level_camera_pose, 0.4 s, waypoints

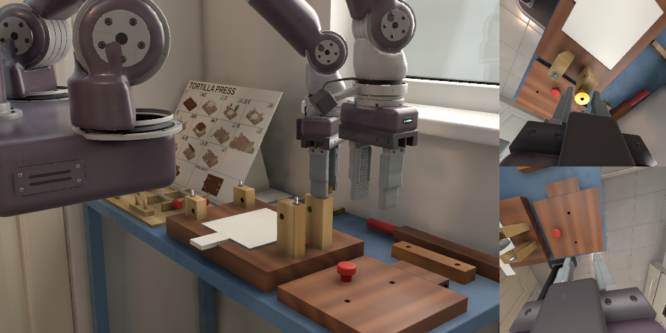R 167 220 731, -1 100 0, 59 0 -81, 40. L 124 259 913, 0 100 0, 46 0 89, 37. Base. Camera 409, 0 24 97, 100 1 0
R542555433499600500559500419040 L531565478500600500546500589037 B500500500

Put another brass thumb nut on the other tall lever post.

L531563478500600501546499589036
